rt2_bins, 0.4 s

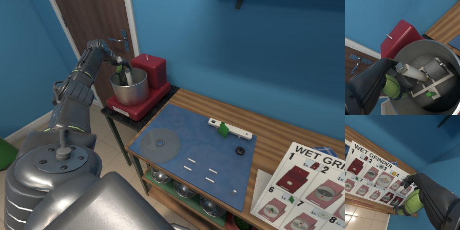R 373 -343 331, 0 1 -100, 100 -2 0, 61, tips 15 9 124, 24 85 125, 6 85 126, -10 40 66, -22 39 60. L 487 726 191, -1 13 -99, -99 -14 0, 49, tips 15 -15 125, 23 -78 125, 6 -79 125, -10 -43 56, -22 -42 51. Base. Head 39 45. Camera 85 52 626, 55 44 -71, 62 -78 0

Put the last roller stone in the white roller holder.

0 128 128 128 128 128 128 92 128 128 128 128 128 128 128 128 128 128 128 128 128 128 128 126 130 120 126 127 126 165 128 128 128 128 128 128 128 128 128 128 128 128 128 128 128 128 128 128 128 128
